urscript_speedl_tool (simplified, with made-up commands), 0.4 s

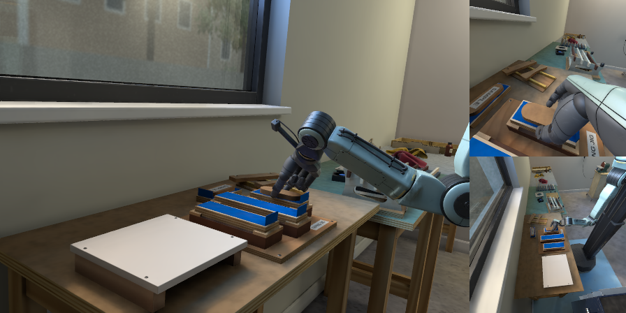R 154 276 1072, -42 87 27, 56 1 83, 32, tips 19 21 149, 20 91 150, 8 53 85, -13 50 76. Base. Camera 304, 1 18 98, 100 -8 0

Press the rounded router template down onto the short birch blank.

speedl(in_tool([0.014, 0.000, -0.029, 0.00, 0.00, 0.00]), a=5)
rq_move(186)
set_thumb([0.000, 0.000, 0.000])
set_index([0.000, 0.000, 0.000])
set_middle([0.000, -0.002, 0.001])
set_ring([0.000, -0.001, 0.003])
set_base([0.000, 0.000, 0.000])
